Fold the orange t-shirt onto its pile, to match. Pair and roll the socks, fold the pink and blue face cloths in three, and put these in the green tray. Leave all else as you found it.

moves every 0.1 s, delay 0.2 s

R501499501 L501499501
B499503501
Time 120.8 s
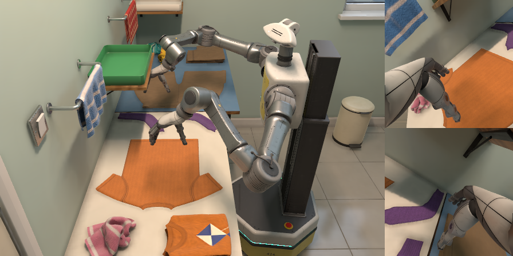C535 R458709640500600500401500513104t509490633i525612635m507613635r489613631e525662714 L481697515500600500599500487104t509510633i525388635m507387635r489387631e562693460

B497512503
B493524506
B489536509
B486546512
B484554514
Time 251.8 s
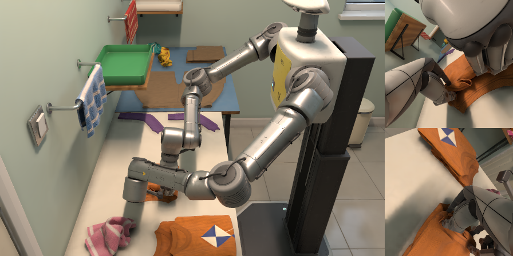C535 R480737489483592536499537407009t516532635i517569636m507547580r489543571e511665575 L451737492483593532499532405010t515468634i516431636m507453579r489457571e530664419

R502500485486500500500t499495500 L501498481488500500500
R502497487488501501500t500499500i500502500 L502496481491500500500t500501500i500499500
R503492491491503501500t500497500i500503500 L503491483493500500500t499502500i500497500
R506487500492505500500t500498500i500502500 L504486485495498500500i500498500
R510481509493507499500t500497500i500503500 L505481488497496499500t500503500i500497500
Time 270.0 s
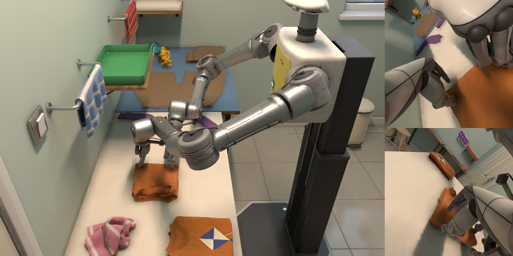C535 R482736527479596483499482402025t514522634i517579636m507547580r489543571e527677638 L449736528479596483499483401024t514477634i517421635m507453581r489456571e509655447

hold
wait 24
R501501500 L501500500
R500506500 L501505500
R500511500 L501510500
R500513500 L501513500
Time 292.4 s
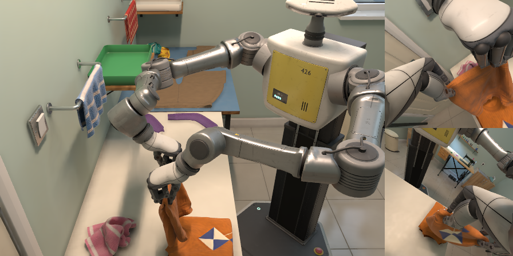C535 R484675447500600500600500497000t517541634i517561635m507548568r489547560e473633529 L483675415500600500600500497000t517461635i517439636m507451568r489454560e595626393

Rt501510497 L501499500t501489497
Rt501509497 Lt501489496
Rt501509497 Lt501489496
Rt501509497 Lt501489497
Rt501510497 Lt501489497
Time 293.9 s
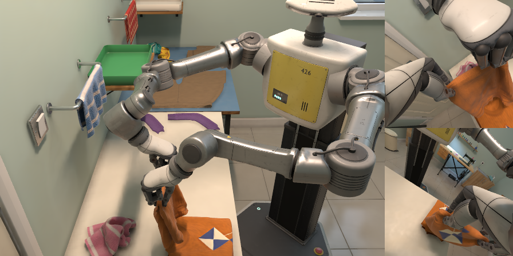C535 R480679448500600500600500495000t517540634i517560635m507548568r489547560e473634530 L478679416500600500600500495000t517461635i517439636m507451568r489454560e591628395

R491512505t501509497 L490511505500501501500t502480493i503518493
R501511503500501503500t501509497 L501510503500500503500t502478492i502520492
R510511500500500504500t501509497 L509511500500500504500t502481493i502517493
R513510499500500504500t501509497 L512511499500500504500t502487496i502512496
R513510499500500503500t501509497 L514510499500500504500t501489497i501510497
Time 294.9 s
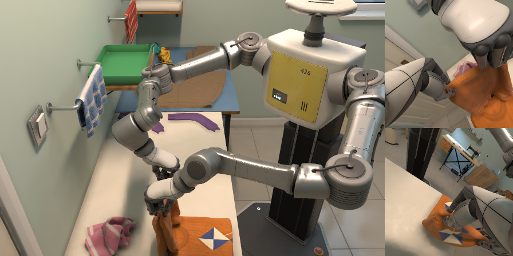C535 R482692450493600501600507493000t517540634i517560635m507548568r489546560e473640533 L480691418493600500600507493000t517461635i517439636m507451568r489454560e594638395

R518508500500500501500t501510497 L518508499500500501500t502488496
R517508500500500502500t501510497 L517508500500500502500t501487497
R517509500500500502500t501510497 L518509500500500502500t501488497e516507495
R518510500499500502500t501510497 L518511500500500502500t501488497
R518511500499500502500t501510497 L518512499500500502500t501488496
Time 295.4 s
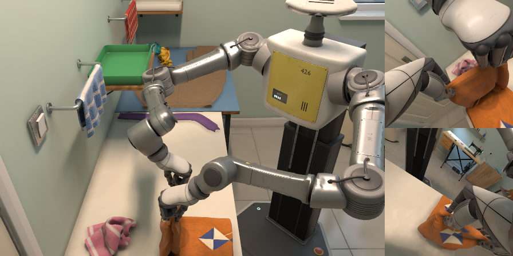C535 R491696449490599501599510493000t517540634i517560635m507548568r489546560e473643533 L488696417490599501599510493000t517461635i518439636m507451568r489454560e604643391

R518512500500500502500t501510497 L518513500501500502500t501488496
R517512500500500502500t501510497 L517512500501500502500t501488496
R517512500500500502500t501510497 L517512500500500502500t501488496
R518512500500500502500t501510497 L518512500500500503500t501488496
R518512500500500503500t501510497 L518512500t501488496
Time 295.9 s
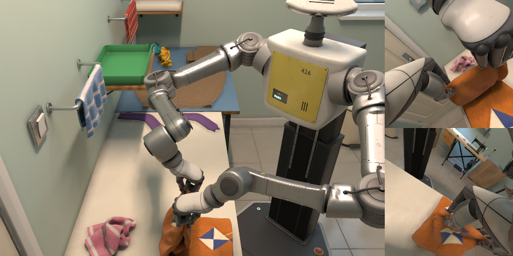C535 R499703448486599501599514493000t517540634i517560635m507548568r489547560e474647533 L497703416486599501599514493000t517460635i518439636m507451568r489454560e613649389

R518512500500500503500t501510497 L518513500500500502500t501488497
R517512500500500502500t501510497 L517512500500500502500t501488497
R514510501500500501500t501510497 L514510501500500502500t501488497
Rt501510497 Lt501488496
Rt501510497 Lt501488496
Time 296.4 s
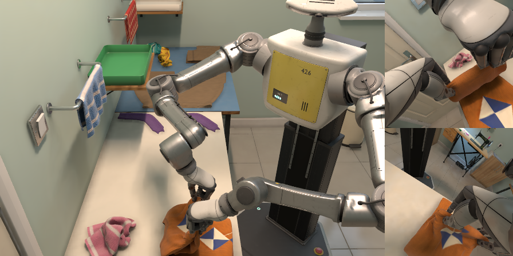C535 R508710448482598501598518494000t517540634i517560635m507548568r489547560e476651531 L506709416482598502598518493000t517460635i518439636m507451568r489454560e624656389

Rt501510497 Lt501488496
R500499501t501510497 L500499501t501488496
Rt501510497 Lt501488496
Rt501510497 Lt501488497
R500499501500500501500t501510497 Lt501488497
R500499501t501510497 Lt501488497
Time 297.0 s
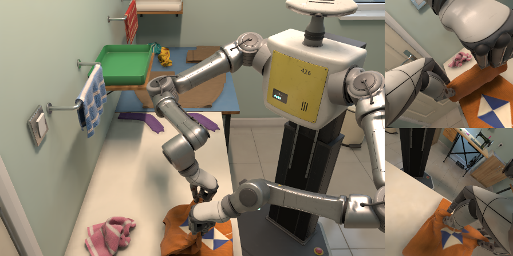C535 R509710448482598501598519493000t517540634i517560635m507548568r489546560e477652530 L507710416481598501598519493000t517460635i518439636m507451568r489454560e626657389

Rt501510497 Lt501488496
Rt501510497 Lt501488496
Rt501510497 Lt501488496
Rt501509497 Lt501488496
R504502500500500502500t501509497 L504502500500500502500t501488496
R510507498500500505500t501510497 L510507498500500505500t501488496
R515510496500500507500t501510497 L515511496501500508500t502487496i502512496
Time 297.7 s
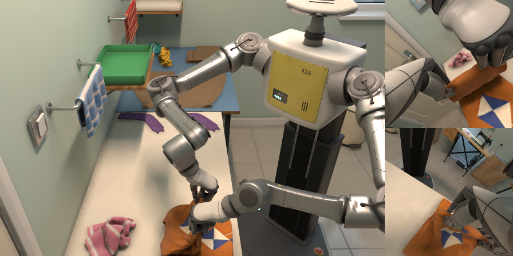C535 R509710448480598501598520493000t517540634i517560635m507548568r489546560e477652530 L507710416481598501598519493000t517460635i518439636m507451568r489454560e626657389

R516511496500500508500t501510497e507501485 L516512495501500508500t502487496
R515511496500500509500t501510497 L515512495500500508500t502485495i502514495
R514511496500500509500t501510497 L515512496500500508500t501488497i501512497
R515511496500500508500t501510497 L515512496501499509500t501487496i501512496
R515511496500500508500t501510497 L514512496501499509500t501489497
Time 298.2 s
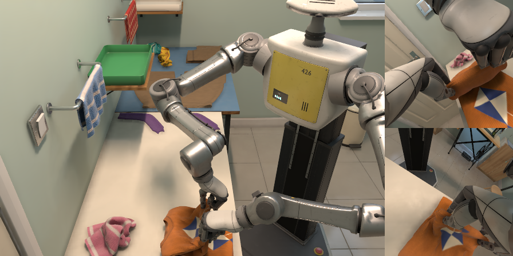C535 R515716445467594502594533494000t517540634i517560635m507548568r489547560e480653525 L514716413468595502595532493000t517460635i518439636m507451568r489454560e638666391

R515511498500500508500t501510497 L514512498500500508500t502487496i502513496
R515511500500500508500t501510497 L515512500500500508500t502485495i503515495
R515511502500500508500t501510497 L515512502500500508500t501487496i502513496
R515511503500500508500t501510497 L515511502500500509500t502485495i502515494
R515511503500500508500t501510497 L515511502501500509500t501488497i501512496
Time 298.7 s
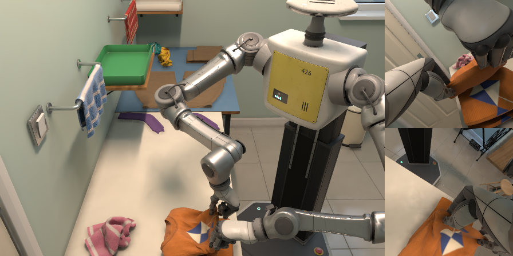C535 R523722443454589503588546494000t517540634i517560635m507548568r489546560e484655518 L521722411454589503589546494000t517460635i518439637m507451568r489454560e651678398

R515511502500500508500t501510497 L515511503501500508500t502486496i502514495
R514510502500500506500t501510497 L513511503500500506500t502484495i503516494
R512509503500500503500t501510497 L511510503t502486495i502514495
R509509505t501510497 L509509505t501488496i501512496
R509510505t501510497 L509509505t501489497
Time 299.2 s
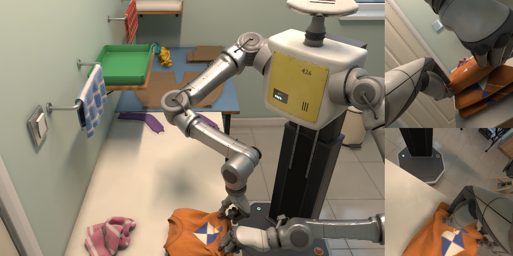C535 R530728444443582504582558494000t517540634i517560635m507548568r489546560e490658512 L528728412443582504582557494000t517459635i518438637m507451568r489454560e662689409

R507507504t501510497 L507507504t501488497
Rt501510497 Lt501488496
Rt501510497 Lt501488496i502514495
Rt501510497 Lt502486495i503516494
Rt501510497 Lt502484495i503518494
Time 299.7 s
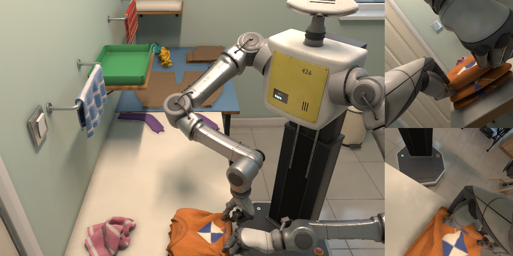C535 R533731445442582503581558494000t517540634i517560635m507548568r489546560e492661511 L531731413443582504582557494000t517459635i517437637m507451568r489454560e666692412

Rt501510497 Lt502482494i503520493
Rt501510497 Lt502480493i503522492
Rt501510497 Lt502478492i504523491
Rt501510497 Lt502478492
Rt501510497 Lt502478492
Rt501510497 Lt502478492
Rt501510497 Lt502478492
Rt501510497 Lt503478492
R499499502t501509497r500500501 Lt503479492
R497497502t501506498i501496498m500500502r500499503 L498498502t501486495i502516494m500501503r500501503
R496496502t500501499i500500499m500499505r500499506 L496496502t501494498i501508497m500501504r500501506
R496495502t499495500i499506501m500499511r500497508 L495495501t500502499i500499499m499502510r500500508
R496495501t499491500i499510501r500497508 L496495501t499506499i499495499r500501506
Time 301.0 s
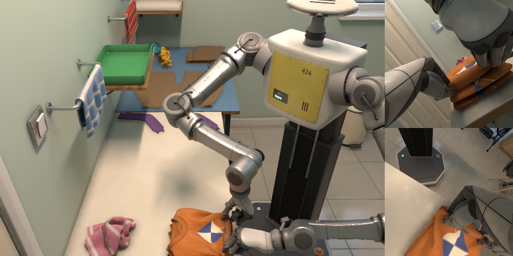C535 R532731445442582503582558494000t517540634i517561635m507548569r489546562e491661511 L531731413443582504582557494000t517460635i517438637m507452569r489455562e666692412

R498496501t498489500i498510500r500499505 L498496502t498511499i499491499r500501505
R502496501t500498500i500501500m500500502r500500503 L501495502t500502499i500499499m500500502r500502503
R507490501t500499500i500501500m500500501 L507490501t500501500i500499500m500500502
R511484501t500499500i500501500 L511484500t500501500i500498500
R513480501i500503500 L513480500t499505500i499495500
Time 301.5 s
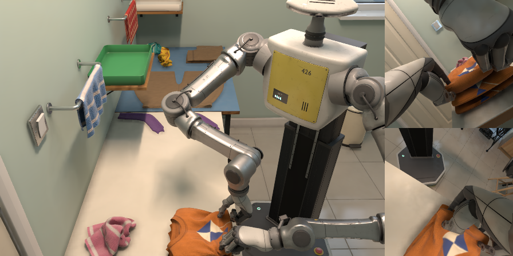C535 R532729445443582504582558494011t515531634i516570636m507547579r489543571e490659512 L530729413443582504582557494008t516467634i517433635m507453579r489456571e665691411

R513479501500500499500t500499500i500501500 L512478500500500499500t500502500i500498500
R508479501500500495500t500498500i500502500 L508479501500500495500t500503500i500496500
R504481501500500490500 L504480501499500491500i500497500
R502482501500501488500t500498500i500502500 L502482501499500488500t499503500i499496500
R502482501499501488500 L502481501499500488500
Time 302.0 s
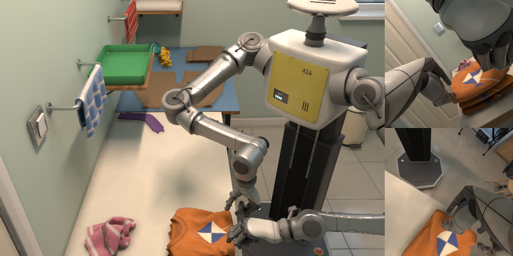C535 R537719445446584503584554494014t515529634i517572636m507547580r489543572e490655509 L536719412447585504585553495013t515470634i517429635m507453580r489457571e670683406

R502482501499500488500t500498500i500502500 L503481501500500488500t500502500i500498500
R502483501499500488500 L503482502500500488500t500502500i500498500
R500485501499502488500t500498500i500502500 L500484502499500488500e480460478
R497487502499503488500 L497486502499500488500t500502500i500498500
R496488502499503488500t500498500i500502500 L496487502499500488500
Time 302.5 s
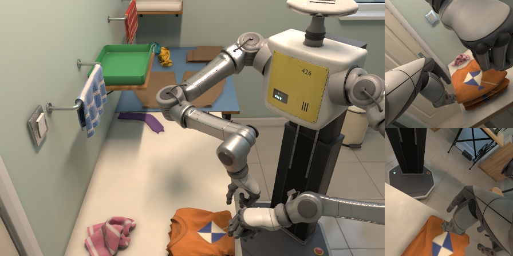C535 R539710444466594502594534493018t515527634i517574636m507547580r489543572e486655515 L537711413466594502594534494018t515473634i517425635m507453580r489457571e664664393

R495489502499503488500 L496488502499500487500
R496489502499504488500 L496487502499501487500t500501500
R496489502499504488500t500498500i500501500 L496487502500501488500t500501500i500499500
R496488502499504488500t500499500 L496487502500500488500t500501500
R496490502498503489500 L496489502499500489500
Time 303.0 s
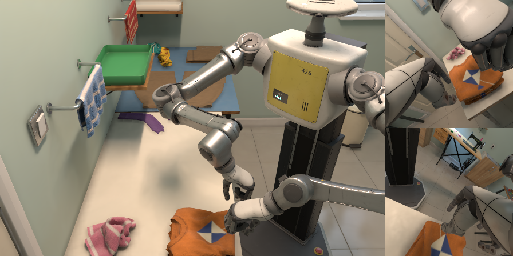C535 R538704445488599501598512486021t514525634i517576636m507547580r489543572e483657522 L536705413488599501599512494020t514475634i517424635m507453580r489457571e652647385

R497493502499502494500i499501500 L498493502499500493500i499499500
hold
hold
hold
L500499502
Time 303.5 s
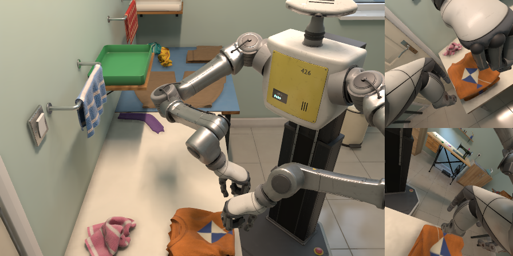C535 R537701445500600500598500483022t514524634i516578636m507547580r489543572e481659527 L535702413500600500600500494022t514476634i516422635m507453580r489457571e644638383

hold
L499499503
L499498503
hold
hold
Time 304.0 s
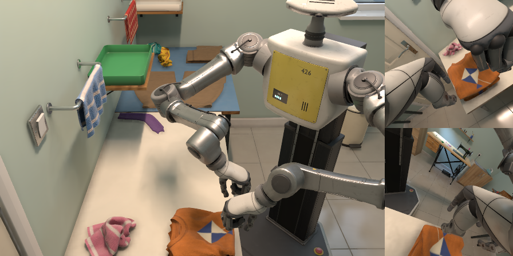C535 R537701445500600500598500483022t514524634i516578636m507547580r489543572e481659527 L535702413500600500600500494022t514476634i516422635m507453580r489457571e644639383

hold
B499499497
B498497490
L500499502 B496493481
B494490470
B492487460
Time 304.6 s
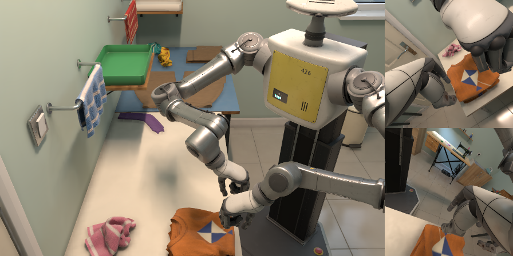C535 R536701447499600501598501481022t514524634i516578636m507547580r489543572e481659529 L533701415500600500600500492022t514476634i516422635m507453580r489457571e642639383

R500499503 B490484451
B488481444
B486479437
B485477430
B484476425
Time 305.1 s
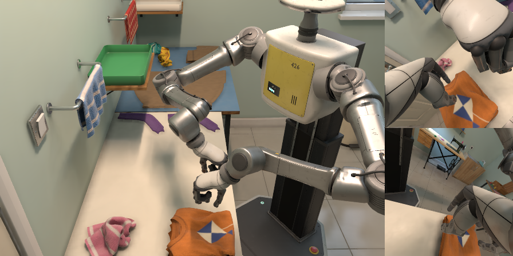C535 R520701472500600501593500465022t514524634i516578636m507547580r489543572e480659559 L512701441500600500597500475022t514476634i516422635m507453580r489457571e617639390

B483475421
B482474418
B482473416
B482473417
B482473418
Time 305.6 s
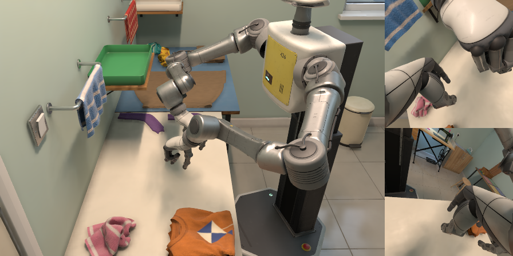C535 R505701518500600500580500440022t514524634i516578636m507547580r489543572e490659611 L489702491500600500586500449022t514476634i516422635m507453580r489457571e576639411

B482474421
B483476425
B485477429
B486479435
B488481443
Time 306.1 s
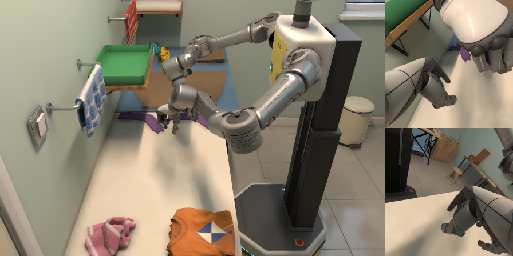C535 R503701568500600500559500419022t514524634i516578636m507547580r489543572e516659661 L480701546500600500568500426022t514476634i516422635m507453580r489457571e540639445

B490484451
B492487459
R501500499500500500500 B493490469
B495493479
R501499499 B498496489
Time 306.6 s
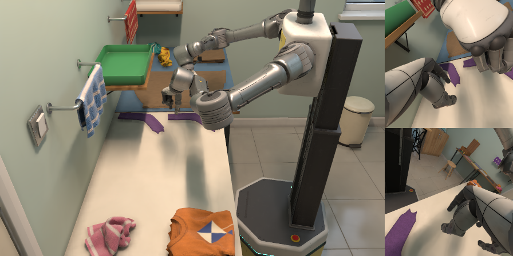C535 R510701599500600500543500410022t514524634i516578636m507547580r489543572e542659690 L483701582500600500553500415022t514476634i516422635m507453580r489457571e522639474

hold
hold
hold
hold
hold
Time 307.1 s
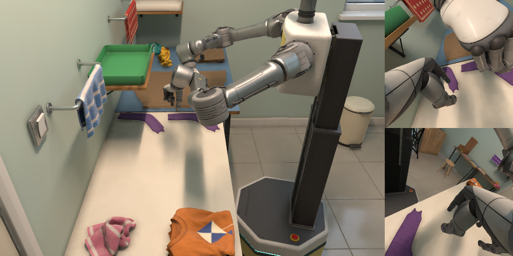C535 R511701603500600500540500408022t514524634i516578636m507547580r489543572e548659695 L484702587500600500550500414022t514476634i516422635m507453580r489457571e519639480

hold
hold
R501500504 L500501501
R503500519500503500500 L495510506t500499500i500501500
R505501537500507500500 L489520511t501494499i501506499m500500498r500500499
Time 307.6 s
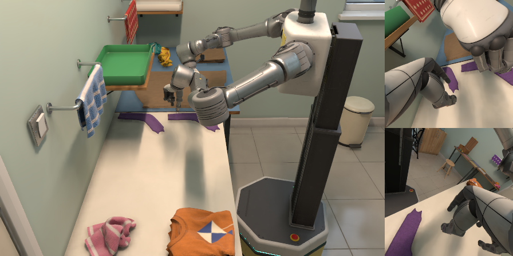C535 R511701603500600500540500408022t514524634i516578636m507547580r489543572e548659695 L484701587500600500550500414022t514476634i516422635m507453580r489457571e519639480

R505502548500508500500 L485525514t500498500i500503500m501500500r500500501
R506503549500508500500 L485526514t500497500i500503500m501500500r500499500
R505503547500508500500 L485526512t500493499i500507499m500500498r500499498
R505503546500508500500 L485525511t500500501i500501500m499500501r499500500
R505502546500508500500 L484525511t500501500m499500501r500501501
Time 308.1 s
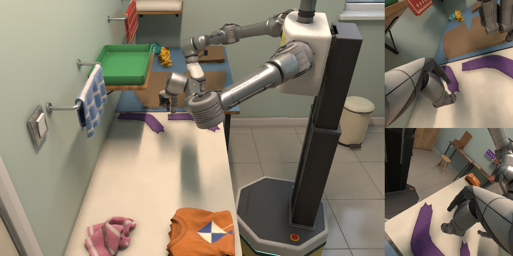C535 R513703623500600500529500404022t514524634i516578636m507547580r489543572e559659710 L477713593501600500550499413016t515472634i516426635m508453580r489456571e516646487

R506503546500508500500 L485525512500500501500t500497500i500503500m499500500r500501500
R505503542500508500500 L487522511t500501500i500499500m500500501r501500500
R504502538500508499500 L489519509t500494499i500505499m500500499r500500499
R503502535501507499500 L490517508t500501501i500499501m500500501r500500501
R503502535501507500500 L490516507i499499501
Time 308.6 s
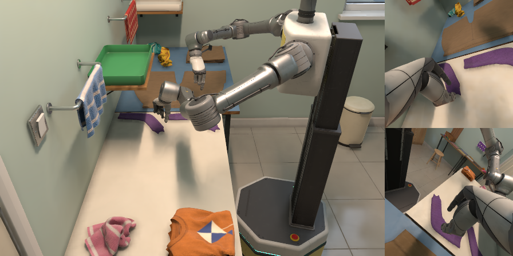C535 R516704647499600499514499401022t514524634i516578636m507547580r489543572e575658725 L469726599501600500550499413012t515469634i517429635m507453580r489457571e514654496

R503502535500507500500 L490516507t499500500i499500500
R504503535500507500500e521491514 L490516508t500501500i500501500
R504502535500507500500 L490516508i500501500
R504502533501507500500 L491515507t500501500
R503501520 L495509505
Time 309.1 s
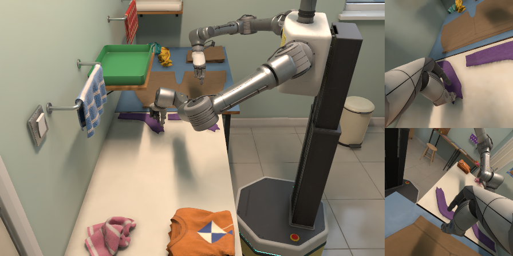C535 R517706665500600500501500400022t514524634i516578636m507547580r489543572e588654734 L463735603501600500550499413011t515469634i517429635m507453580r489457572e513660504

L498503501
Le498497503
hold
R501499499500500500500
R501499500
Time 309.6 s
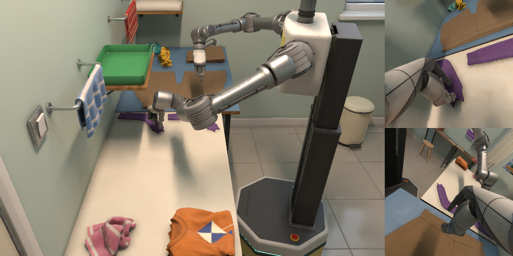C535 R518707673500600500496500400022t514524634i516578636m507547580r489543572e593652737 L461739605500600500550500413012t515469634i517429636m507453580r489457572e512662508

hold
L501499498
R500499498 L501499497
hold
hold
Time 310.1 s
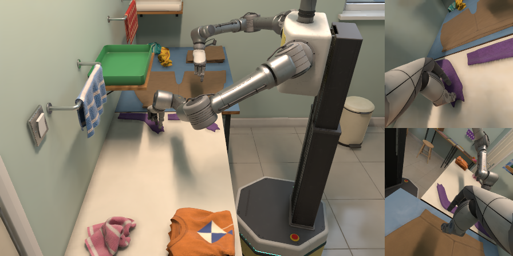C535 R518707673500600500496500400022t514524634i516578636m507547580r489543572e593652737 L461739605500600500550500413012t515469634i517429636m507453580r489457572e512661508

hold
L501501500
L501506500
L501509500
L501510500
hold
